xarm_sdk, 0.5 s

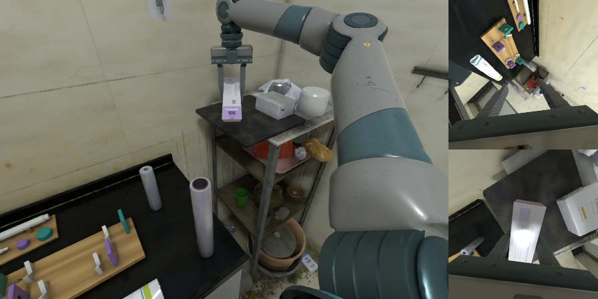R 629 -534 1118, -2 -1 -100, -67 -74 3, 57. L 512 307 1122, 21 -83 -52, 76 -19 62, 84. Base. Head -41 35. Camera 121 -58 1385, 62 -53 -58, -65 -76 0
right.set_servo_cartesian([629.1, -534.4, 1118.0, 178.5, 0.4, -42.4])
right.set_gripper_position(377)
left.set_servo_cartesian([512.2, 306.9, 1121.9, 130.0, 35.9, 40.8])
left.set_gripper_position(556)
base.move(0.0, 0.0, 0.0)
head.move(-40.9, 35.3)

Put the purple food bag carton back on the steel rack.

right.set_servo_cartesian([620.2, -563.7, 1055.6, 179.8, 10.6, -42.2])
right.set_gripper_position(360)
left.set_servo_cartesian([512.2, 307.1, 1121.7, 130.0, 36.0, 40.7])
base.move(0.2, 0.0, 0.0)
